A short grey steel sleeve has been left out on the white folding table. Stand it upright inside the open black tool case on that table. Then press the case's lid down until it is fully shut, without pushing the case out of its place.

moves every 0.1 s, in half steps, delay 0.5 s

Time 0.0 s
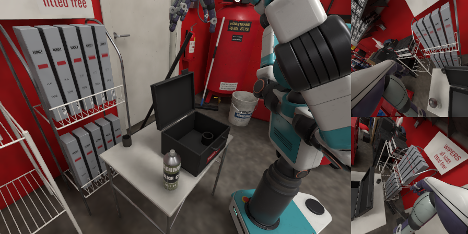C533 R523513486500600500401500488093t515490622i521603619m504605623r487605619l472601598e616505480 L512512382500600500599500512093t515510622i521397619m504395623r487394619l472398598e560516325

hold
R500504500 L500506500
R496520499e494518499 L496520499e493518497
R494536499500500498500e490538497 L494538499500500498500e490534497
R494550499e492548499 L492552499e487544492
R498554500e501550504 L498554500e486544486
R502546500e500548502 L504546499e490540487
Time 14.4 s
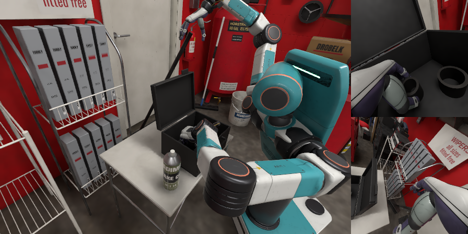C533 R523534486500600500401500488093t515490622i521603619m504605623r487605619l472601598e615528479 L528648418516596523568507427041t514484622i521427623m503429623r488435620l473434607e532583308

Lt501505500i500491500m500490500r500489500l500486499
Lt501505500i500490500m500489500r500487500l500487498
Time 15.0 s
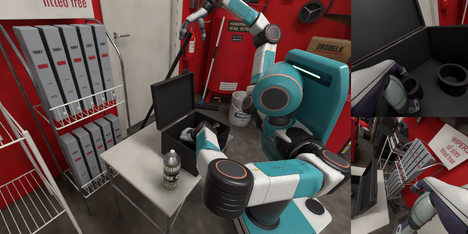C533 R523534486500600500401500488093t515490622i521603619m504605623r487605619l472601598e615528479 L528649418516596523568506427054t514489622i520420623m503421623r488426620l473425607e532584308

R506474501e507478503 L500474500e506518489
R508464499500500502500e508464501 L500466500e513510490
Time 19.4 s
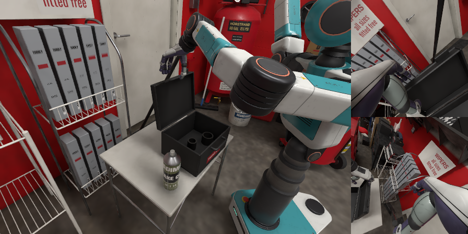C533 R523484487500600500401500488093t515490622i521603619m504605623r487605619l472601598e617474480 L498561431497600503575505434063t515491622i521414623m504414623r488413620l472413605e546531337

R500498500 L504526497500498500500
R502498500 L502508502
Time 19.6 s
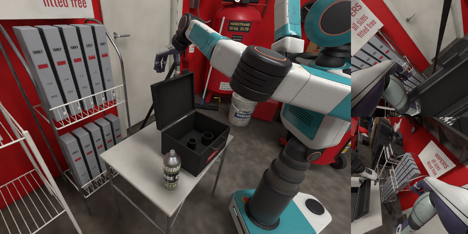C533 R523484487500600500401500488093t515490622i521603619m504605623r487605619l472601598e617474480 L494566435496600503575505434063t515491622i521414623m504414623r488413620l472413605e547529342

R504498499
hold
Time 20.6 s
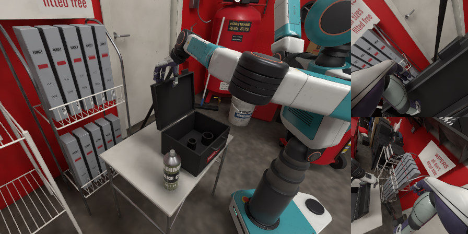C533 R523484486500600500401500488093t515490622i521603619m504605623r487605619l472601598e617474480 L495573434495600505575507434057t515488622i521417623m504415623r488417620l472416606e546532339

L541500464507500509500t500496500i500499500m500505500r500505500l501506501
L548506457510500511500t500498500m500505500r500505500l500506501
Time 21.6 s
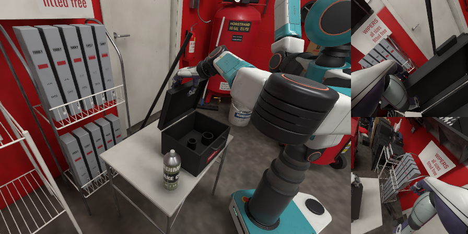C533 R523484486500600500401500488093t515490622i521603619m504605623r487605619l472601598e617474480 L516577415477595521572531437044t515481622i521420623m504427623r488426620l472423607e550536307

R500498500 L543566463512500512500t499509502i500498500m500497501r500501500l500501500e544582453
L534570469510500513500t500509501i500497500m500496501r500498500l500498500e549588461
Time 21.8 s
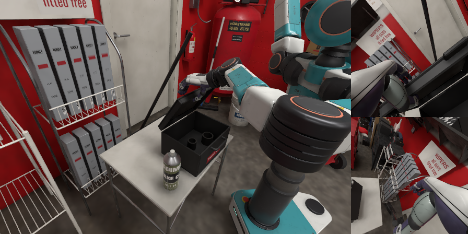C533 R523484486500600500401500488093t515490622i521603619m504605623r487605619l472601598e617474480 L522581409470592526569539440031t516473620i521426623m504428622r488425620l472422607e553544299

L526570472510500513500t500503500i500501500m500501500r500501500l500501500e552584466
R500500500 L523566478510500511500t500506500i500496500m500497500r500497500l500497499e551574473
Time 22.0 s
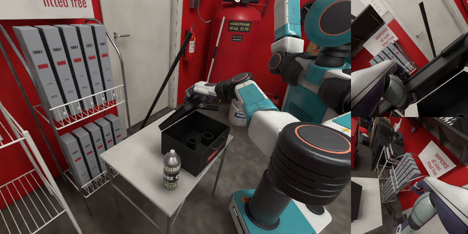C533 R524484487500600500401500488093t515490622i521603619m504605623r487605619l472601598e618474480 L530588404464588532566548442032t515473621i521426623m504427622r488424620l472422607e556553292

L518558485507500509500t500502500i500499500m500499500r500499500l500499500e548562481
L513546490507500507500t500505500i500495500m500495500r500496500l500496499e538546486
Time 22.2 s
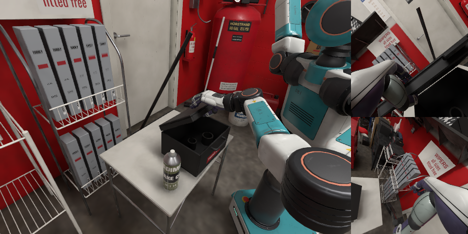C533 R523484487500600500401500488093t515490622i521603619m504605623r487605619l472601598e618474480 L533594401461585535564552444043t515481622i521423623m504423623r488422620l472421607e561562287

R504498501 L513534492505500505500t500507500i500493500m500493500r500493500l500495499
L515522490t500509499i500492500m500492500r500492500l500493498
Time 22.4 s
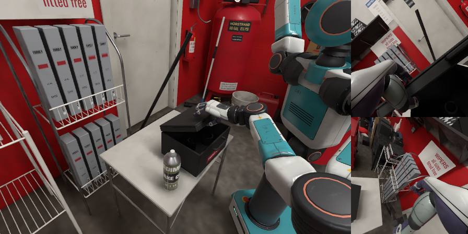C533 R523484486500600500401500488093t515490622i521603619m504605623r487605619l472601598e617474480 L536601398457582538561558446046t515484622i521423623m504423623r488423620l472421607e567571283

L516512486498500498500
L516508486493500491500
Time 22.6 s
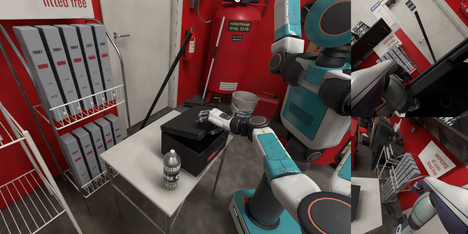C533 R523484486500600500401500488093t515490622i521603619m504605623r487605619l472601598e617474480 L538609396454578541559562448051t515487622i521422623m504422623r488421620l472419607e572578281

L514508488488500484500
L509508491483500480500t500497500
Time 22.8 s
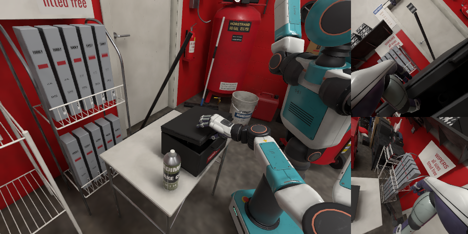C533 R523484486500600500401500488093t515490622i521603619m504605623r487605619l472601598e617474480 L539612395452577542558564449058t515491622i521418623m504418623r488418620l472417606e575582280

R500500500 L505506495478500477500t500496501
L504506497478500477500t500496501
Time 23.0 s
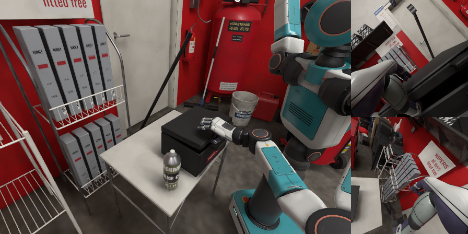C533 R523484486500600500401500488093t515490622i521603619m504605623r487605619l472601598e617474480 L541614394453577542558563449068t515497622i521413623m504414623r488414620l472413605e577583278

L502506500481500480500e462456520
L500508502488500488500t500498500
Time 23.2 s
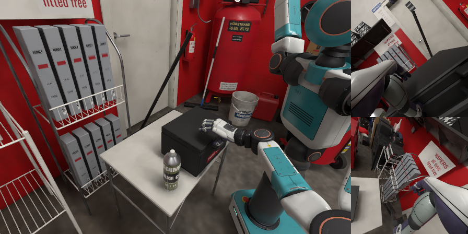C533 R523484486500600500401500488093t515490622i521603619m504605623r487605619l472601598e617474480 L542615392457582538562558446069t515497621i521413623m504413623r488413620l472412605e576581278

L498508502495500493500
L500506500497500496500
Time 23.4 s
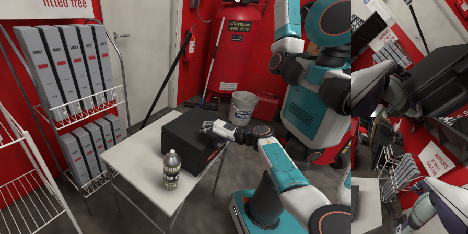C533 R523484486500600500401500488093t515490622i521603619m504605623r487605619l472601598e617474480 L543616391464588532566548442067t515495622i521413623m504413623r488413620l472412605e573576279

hold
hold
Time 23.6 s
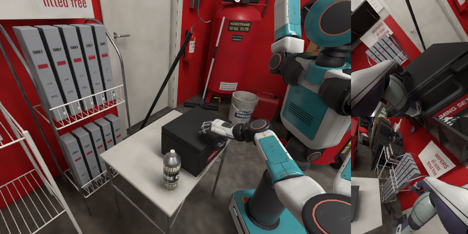C533 R523484486500600500401500488093t515490622i521603619m504605623r487605619l472601598e617474480 L544617391471592525569539439065t515493622i521413623m504413623r488413620l472412605e569572281

L500482500t500503500i500498500m500498500r500497500l500498499
L500458500500502498500t500506500i500494499m500494500r500493500l500495498
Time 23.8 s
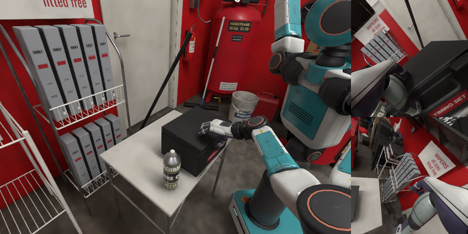C533 R523484486500600500401500488093t515490622i521603619m504605623r487605619l472601598e617474480 L544617391474594524570535438064t515492622i521413623m504413623r488413620l472412605e567571282

L498432500495512497500t500509500i500491498m500491500r500491500l500493497e483426494
L498416500491524493500t500511500i500490498m500490500r500490500l500492497e482390490
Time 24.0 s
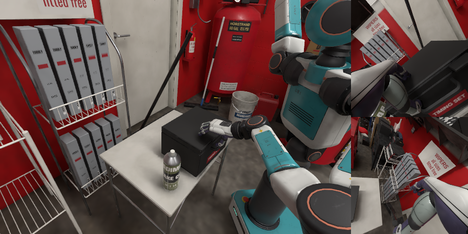C533 R523484486500600500401500488093t515490622i521603619m504605623r487605619l472601598e617474480 L544617391474594523570535438064t515492622i521413623m504412623r488413620l472412605e567570282

L496410501488530490500t500511500i500491498m500490500r500493500l500492496e491374491
L498414500488530490500t500509500i500493498m500491500r500491500l500494497e500374498
L498428500491526491500l500496498e506394501
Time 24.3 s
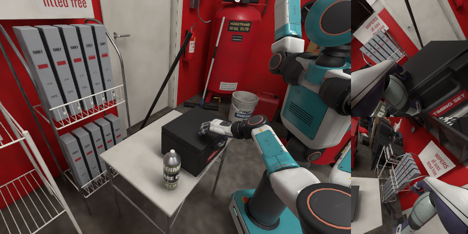C533 R523484486500600500401500488093t515490622i521603619m504605623r487605619l472601598e617474480 L544615391474594523570535438067t515493622i521412623m504411623r488411620l472411604e566568282

L500448502495520493500e510422499
L500472500497510496500
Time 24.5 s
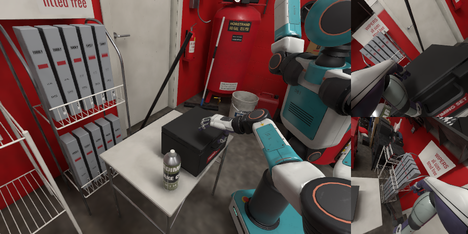C533 R523484486500600500401500488093t515490622i521603619m504605623r487605619l472601598e617474480 L543605391478595522565531431082t515501622i521404621m504404623r488404620l472405602e564556281

L500490500i500499500
hold
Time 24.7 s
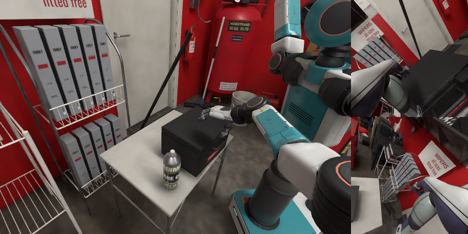C533 R523484486500600500401500488093t515490622i521603619m504605623r487605619l472601598e617474479 L543598391483596520560526424092t515506622i521400620m504399623r488400620l472401600e564542280

hold
hold
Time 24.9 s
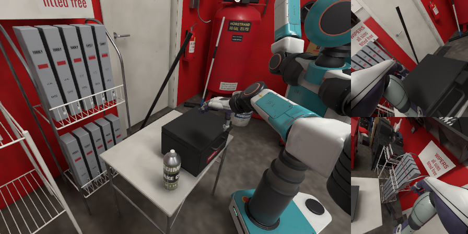C533 R523484486500600500401500488093t515490622i521603619m504605623r487605619l472601598e617474479 L543590391487597518553522418093t515509622i521397619m504395623r487395620l472399599e565533281

hold
hold
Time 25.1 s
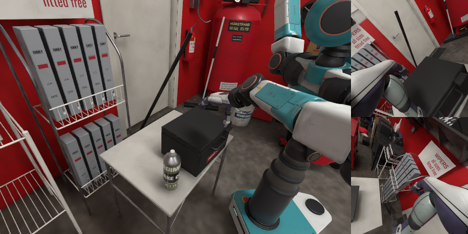C533 R523484486500600500401500488093t515490622i521603619m504605623r487605619l472601598e617474480 L543588391489598518551521417093t515510622i521397619m504395623r487394620l472399598e565531281

hold
hold
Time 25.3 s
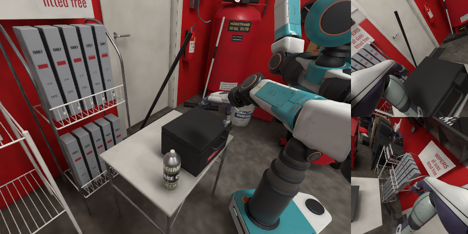C533 R523484486500600500401500488093t515490622i521603619m504605623r487605619l472601598e617474480 L543588391489598518551521417093t515510622i521396619m504395623r487394620l472399598e565532281

hold
hold
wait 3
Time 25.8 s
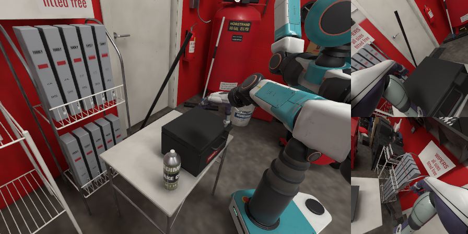C533 R523484486500600500401500488093t515490622i521603619m504605623r487605619l472601598e617474480 L543588391489598518551521417093t515510622i521396619m504395623r487394620l472399598e565532281

hold
hold
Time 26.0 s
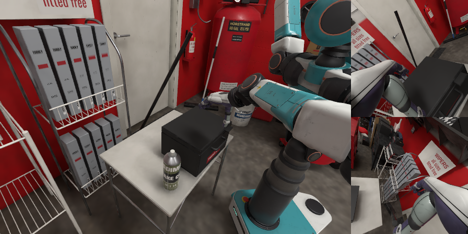C533 R523484486500600500401500488093t515490622i521603619m504605623r487605619l472601598e617474480 L543588391489598518551521417093t515510622i521396619m504395623r487394620l472399598e566532281

hold
hold
